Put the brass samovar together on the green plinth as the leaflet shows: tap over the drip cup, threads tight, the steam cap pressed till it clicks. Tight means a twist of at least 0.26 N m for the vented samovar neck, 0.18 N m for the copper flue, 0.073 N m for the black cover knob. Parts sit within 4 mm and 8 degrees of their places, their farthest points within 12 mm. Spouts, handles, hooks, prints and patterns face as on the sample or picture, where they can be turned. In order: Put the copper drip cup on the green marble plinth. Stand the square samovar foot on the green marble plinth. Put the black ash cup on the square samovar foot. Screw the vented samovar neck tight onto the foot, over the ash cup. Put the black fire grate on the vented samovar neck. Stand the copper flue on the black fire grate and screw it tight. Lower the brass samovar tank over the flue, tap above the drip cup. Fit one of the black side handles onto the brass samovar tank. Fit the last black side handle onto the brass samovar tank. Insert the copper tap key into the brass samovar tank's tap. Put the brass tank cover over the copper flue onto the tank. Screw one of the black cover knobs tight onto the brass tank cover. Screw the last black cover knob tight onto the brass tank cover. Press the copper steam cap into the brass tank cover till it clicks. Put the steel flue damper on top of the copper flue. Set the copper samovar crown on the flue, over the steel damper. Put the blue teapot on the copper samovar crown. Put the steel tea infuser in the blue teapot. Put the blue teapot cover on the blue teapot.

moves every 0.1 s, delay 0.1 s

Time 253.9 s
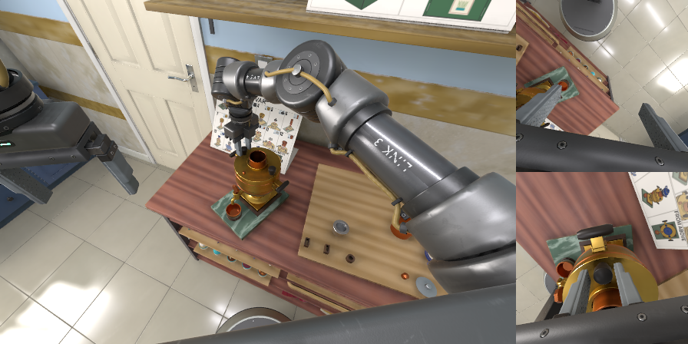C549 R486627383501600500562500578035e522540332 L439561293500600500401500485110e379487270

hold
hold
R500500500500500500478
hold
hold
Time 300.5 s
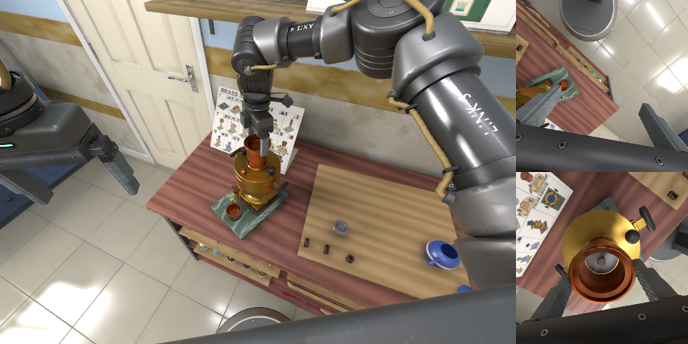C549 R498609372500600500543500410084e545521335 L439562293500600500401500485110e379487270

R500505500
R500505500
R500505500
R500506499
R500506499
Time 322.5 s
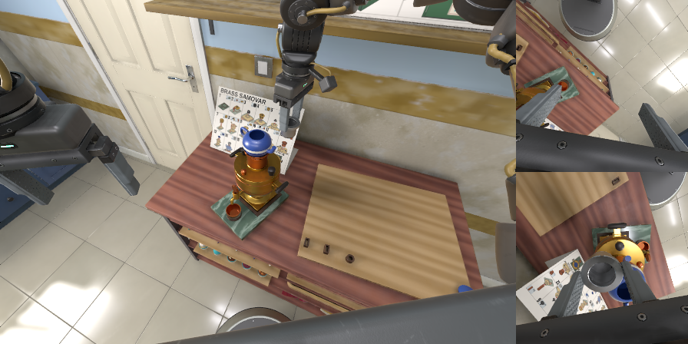C549 R517584368500600500442500418054e565502328 L439562293500600500401500485110e379487271

R456509509500499500500e454513501
R471512506500499501500
R483510503
R494505502
hold
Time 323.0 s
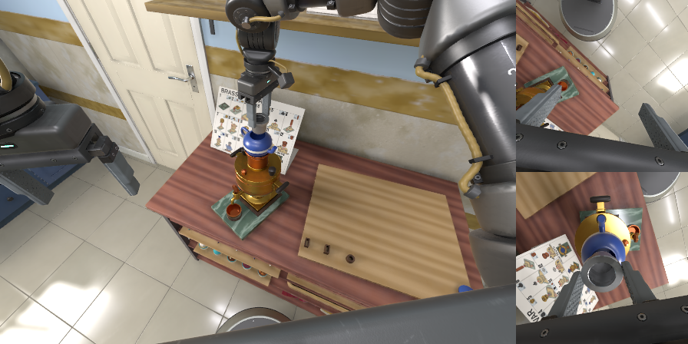C549 R499586372500600500444500417054e545506328 L439562293500600500401500485110e380487270

hold
hold
hold
R500501500
R501503499
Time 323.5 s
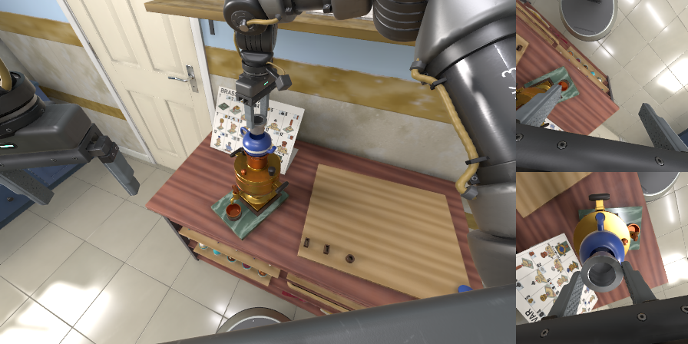C549 R498587372500600500444500417054e544507329 L439562293500600500401500485110e379487271

R501506499
R500506499
R500506500
R500506500
R500506500
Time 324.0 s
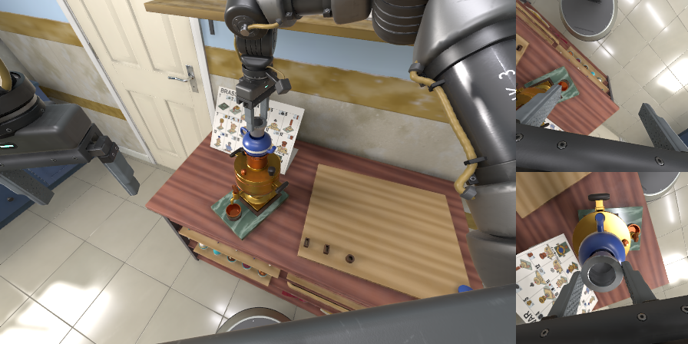C549 R498589372500600500444500417054e545508330 L439562293500600500401500485110e379487271

R500506500
R500506500
R500506499
R500506499
R500506500
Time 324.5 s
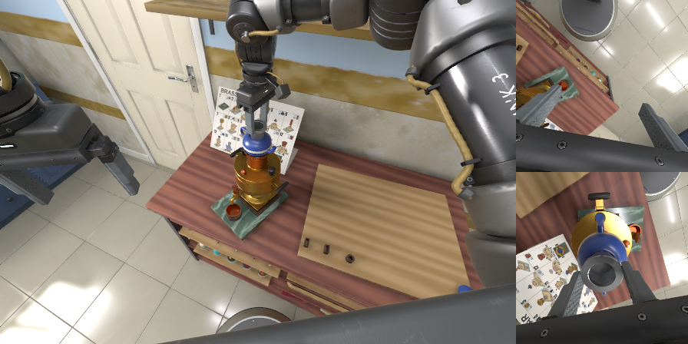C549 R498592372500600500444500417054e545510331 L439562293500600500401500485110e379487271

R500506500
R500505500
R500506500
R500506500
R500506500
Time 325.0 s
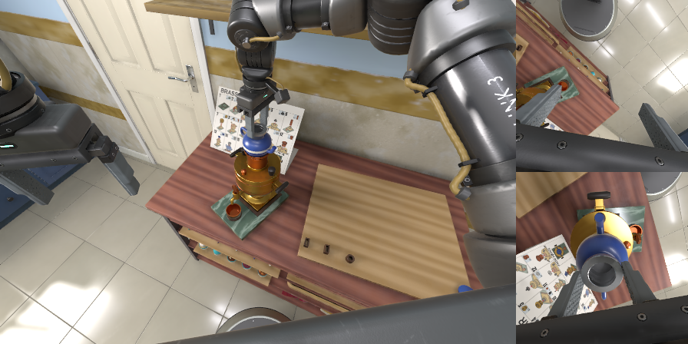C549 R498595372500600500444500417054e545512331 L439562293500600500401500485110e379487271

R500505500
R501506500
R501506500
R501506499
R500505499
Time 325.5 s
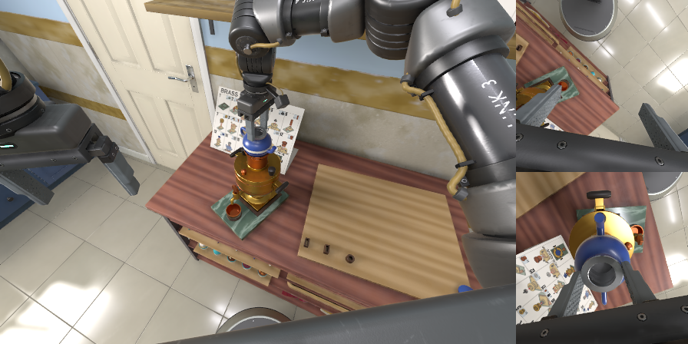C549 R498598372500600500444500417054e546513332 L439562293500600500401500485110e379487271

R500505499
R500500500
hold
hold
hold
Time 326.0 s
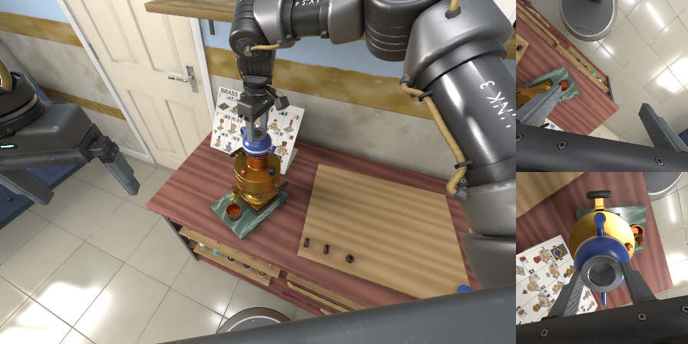C549 R498598372499600500444500417054e546514333 L439562293500600500401500485110e379487271

hold
hold
R500500500500500500513
R500499500
hold
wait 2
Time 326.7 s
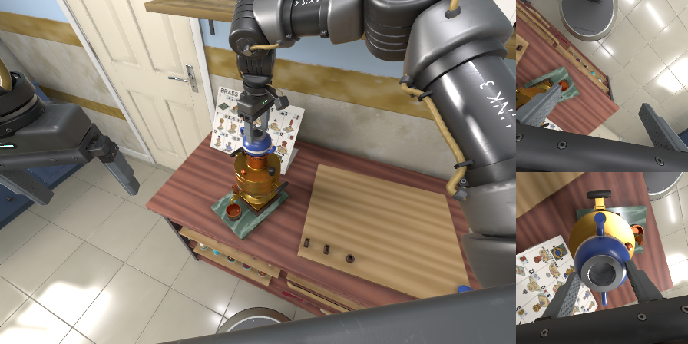C549 R498598372500600500444500417067e546514333 L439562293500600500401500485110e379487270

hold
R502495499500500499500
R505486497499500498500
R516479492499500498461
R532478483498501497500
R548485475497501497500
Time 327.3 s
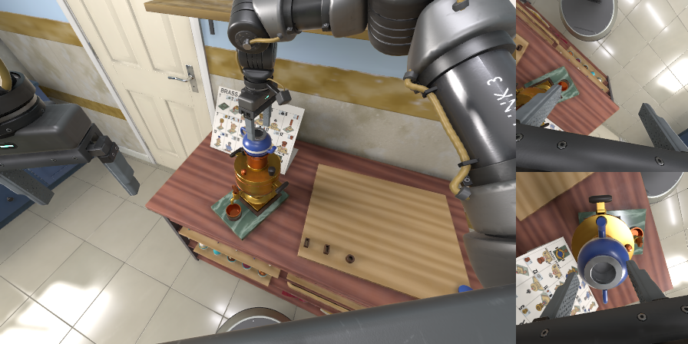C549 R500594370501600500444500417067e547511331 L439562293500600500401500485110e379487270

R556496471497501496500e553486496
R559506470497501497500e556492496
R558513469497501496500
R556516469497501497500
R554518469497501497500
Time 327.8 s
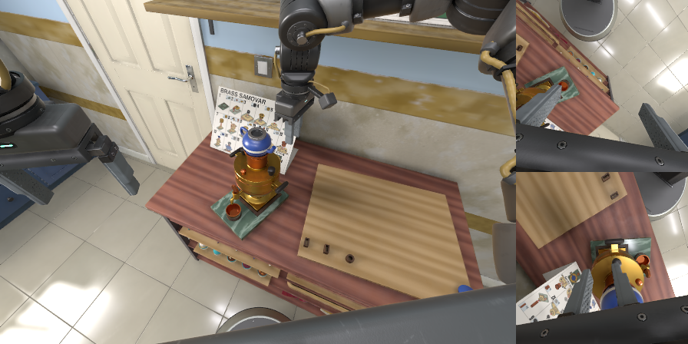C549 R525593358507600496442500418028e571505330 L439562293500600500401500485110e379487270

R554521470497501497500
R554523470498500496500
R553524470498501496500e543511491
R553525470498501497500e542512489
R551526471497501497500e542514488
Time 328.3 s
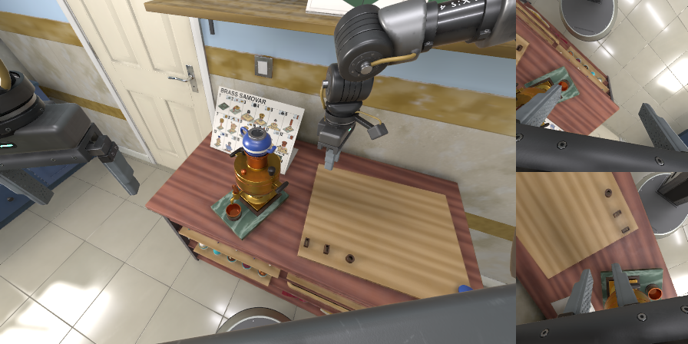C549 R551603344512599492441501419028e595510327 L439562293500600500401500485110e379487270

R551527471497500497500e541518487
R551527470497500497500e540520485
R551528470498501497500e540522483
R551528471498501497500e539523481
R550529472498501497500e538525480
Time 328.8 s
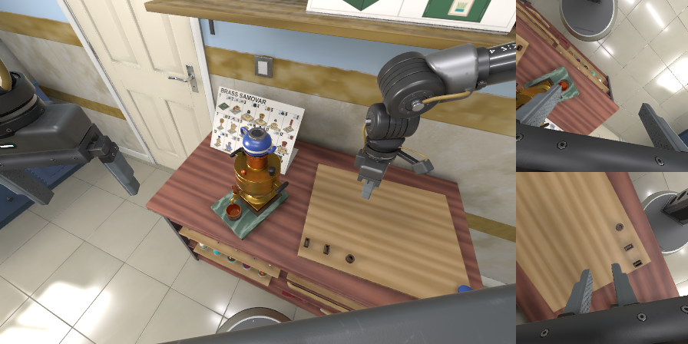C549 R576616330516598488440500420028e615519320 L439562293500600500401500485110e379487270

R550529472498500497500e538525477
R549530471498500497500e536526475
R549530471498500497500e536527471
R550530471498501497500e534527468
R549530472498501497500
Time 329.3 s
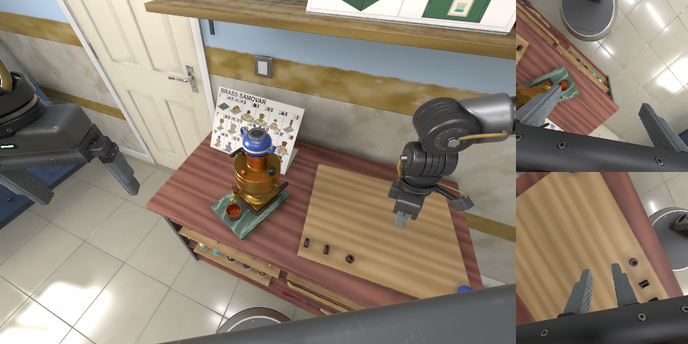C549 R600630317520597485440500420028e633531309 L439562293500600500401500485110e379487271

R549530472498501497500
R549531472e530534456
R548531472498500497500e529535454
R549531471498500497500e525533453
R548531472498500497500e519528454 Le500500499
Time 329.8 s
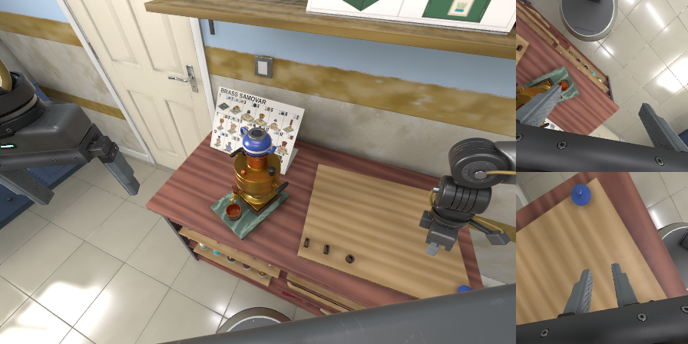C549 R621644305523596482439500421028e649546290 L439562293500600500401500485110e379488270

R549532472498501497500e515522455
R549532472e511515461
R547530473499501497500e508508470
R545528475499500497500e505506476
R537524479499500498500e503504484
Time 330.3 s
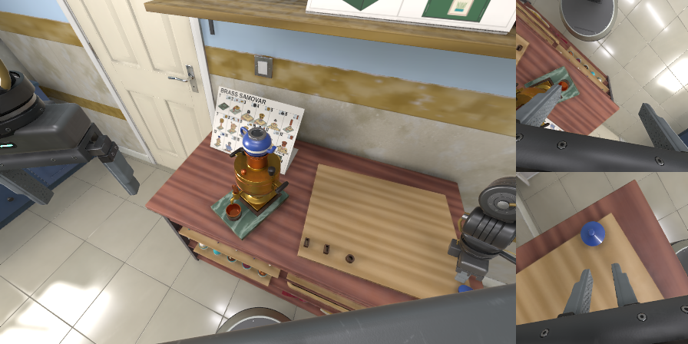C549 R647660291527594478438500422028e656556271 L439562293500600500401500485110e379487270

R527517485499500498500
R516510491
R509505495
R505503497
hold
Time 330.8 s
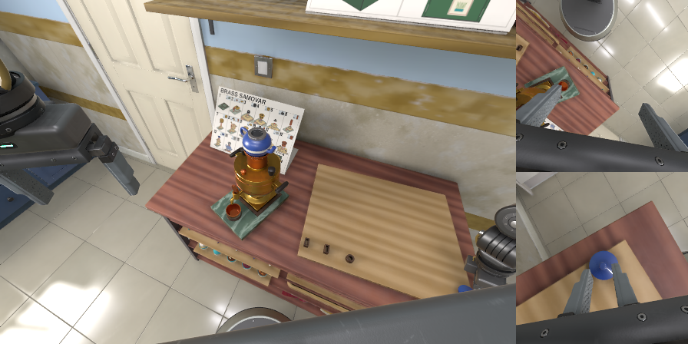C549 R659668284530593477438500422028e657557266 L439562293500600500401500485110e379487270

hold
hold
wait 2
R499500501
hold
hold
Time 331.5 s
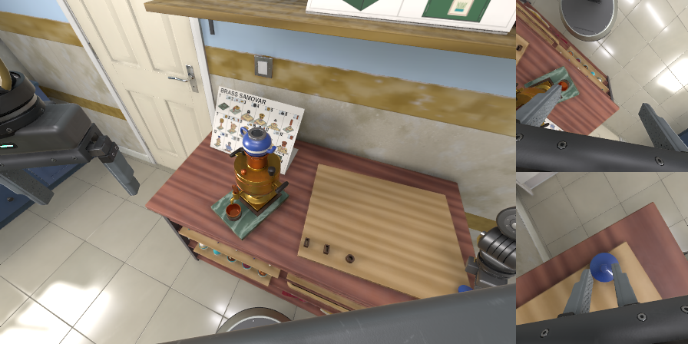C549 R660669284530593477438500422028e657557266 L439562293500600500401500485110e379487270

hold
R501508498
R502516496
R503520495
R503517497500500501500
R503510498
